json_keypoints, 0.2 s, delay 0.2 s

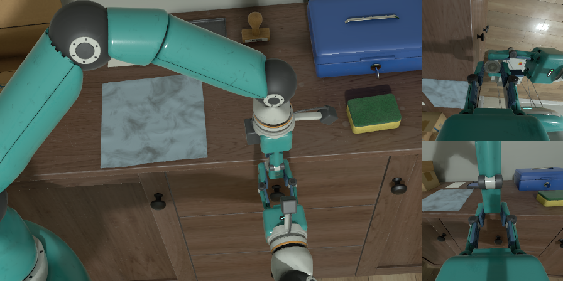R 540 316 60, -8 100 -1, 100 8 -1, 30. L 540 321 88, 0 0 -100, 9 -100 0, 34. Camera 494 -264 1080, -6 54 -84, 100 -3 -9
{"right": {"points": [549.7, 196.3, 61.8, 515.0, 313.8, 60.4, 564.6, 317.9, 60.1]}, "left": {"points": [539.6, 320.9, 208.2, 542.0, 294.1, 88.2, 537.4, 347.6, 88.2]}}

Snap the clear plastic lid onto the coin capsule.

{"right": {"points": [551.4, 196.6, 64.8, 507.6, 313.1, 64.6, 573.3, 319.1, 65.0]}, "left": {"points": [540.3, 321.0, 210.7, 542.2, 299.1, 90.7, 538.4, 343.0, 90.7]}}
